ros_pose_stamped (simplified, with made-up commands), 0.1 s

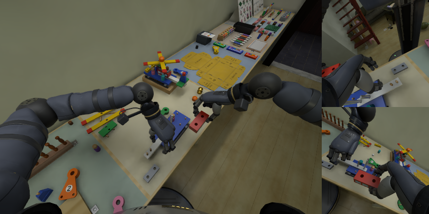R 421 -167 191, -16 13 -98, 67 74 -1, 32, tips 15 24 124, 24 70 125, 7 70 125, -10 43 56, -22 41 51. L 330 5 123, -9 8 -99, 63 77 1, 45, tips 15 -17 124, 24 -77 125, 6 -77 125, -10 -40 66, -21 -39 59. Base. Head 0 52. Camera 126 0 621, 62 0 -78, 0 -100 0
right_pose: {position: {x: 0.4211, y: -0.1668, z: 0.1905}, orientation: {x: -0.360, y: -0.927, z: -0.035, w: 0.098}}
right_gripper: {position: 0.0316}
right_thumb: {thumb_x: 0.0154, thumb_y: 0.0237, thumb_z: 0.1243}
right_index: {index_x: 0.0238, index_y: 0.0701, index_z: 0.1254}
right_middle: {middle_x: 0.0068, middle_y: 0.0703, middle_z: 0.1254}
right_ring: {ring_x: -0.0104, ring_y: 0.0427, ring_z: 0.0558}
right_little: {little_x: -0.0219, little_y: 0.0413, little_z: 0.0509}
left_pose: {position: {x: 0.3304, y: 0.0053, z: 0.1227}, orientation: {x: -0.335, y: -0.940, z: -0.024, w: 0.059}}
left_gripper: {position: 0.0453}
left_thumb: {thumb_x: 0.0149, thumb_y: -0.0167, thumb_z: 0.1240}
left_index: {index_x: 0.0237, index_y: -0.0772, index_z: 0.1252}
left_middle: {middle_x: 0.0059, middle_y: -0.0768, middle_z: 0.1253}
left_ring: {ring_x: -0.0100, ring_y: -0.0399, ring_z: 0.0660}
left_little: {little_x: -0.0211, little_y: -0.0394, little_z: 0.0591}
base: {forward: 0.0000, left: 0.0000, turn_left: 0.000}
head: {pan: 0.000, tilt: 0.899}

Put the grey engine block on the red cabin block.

right_pose: {position: {x: 0.4342, y: -0.1159, z: 0.1978}, orientation: {x: -0.345, y: -0.927, z: -0.055, w: 0.139}}
right_gripper: {position: 0.0165}
right_thumb: {thumb_x: 0.0177, thumb_y: 0.0428, thumb_z: 0.1193}
right_index: {index_x: 0.0226, index_y: 0.0593, index_z: 0.1226}
right_middle: {middle_x: 0.0064, middle_y: 0.0624, middle_z: 0.1233}
right_ring: {ring_x: -0.0106, ring_y: 0.0428, ring_z: 0.0558}
right_little: {little_x: -0.0214, little_y: 0.0412, little_z: 0.0510}
left_pose: {position: {x: 0.2892, y: 0.0235, z: 0.1005}, orientation: {x: -0.340, y: -0.940, z: -0.011, w: 0.031}}
left_gripper: {position: 0.0454}
left_thumb: {thumb_x: 0.0150, thumb_y: -0.0166, thumb_z: 0.1240}
left_index: {index_x: 0.0237, index_y: -0.0773, index_z: 0.1252}
left_middle: {middle_x: 0.0060, middle_y: -0.0768, middle_z: 0.1253}
left_ring: {ring_x: -0.0100, ring_y: -0.0398, ring_z: 0.0660}
left_little: {little_x: -0.0215, little_y: -0.0396, little_z: 0.0583}
head: {pan: -0.002, tilt: 0.896}
